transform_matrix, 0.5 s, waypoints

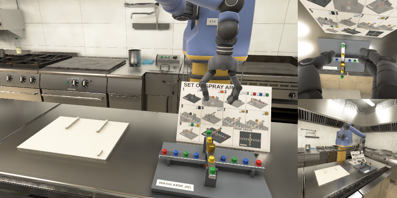R 718 -55 263, 1 -1 -100, 3 100 0, 70, tips 0 -47 177, 15 45 178, -15 45 178. Base. Camera 1563 -193 565, -92 -17 -36, -18 98 0
matrix: -1.000 0.029 0.009 0.718 0.029 1.000 -0.005 -0.055 -0.009 -0.005 -1.000 0.263; gripper: 0.070; thumb: 0.000 -0.047 0.177; index: 0.015 0.045 0.178; middle: -0.015 0.045 0.178
base: 0.000 0.000 0.000

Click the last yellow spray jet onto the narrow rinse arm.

matrix: -1.000 0.030 0.000 0.706 0.030 1.000 -0.004 -0.053 0.000 -0.004 -1.000 0.268; index: 0.015 0.046 0.178
